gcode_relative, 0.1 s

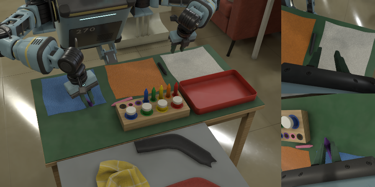R 594 -155 864, 5 21 -98, 21 -96 -20, 15. L 387 316 870, -34 0 -94, 0 100 -1, 37. Base. Camera 1518 -304 1731, -70 27 -67, 35 94 1

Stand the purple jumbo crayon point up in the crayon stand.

T1 G91 G1 X0.2 Y9.3 Z1.9 A1.4 B-2.9 C2.0 S9.6
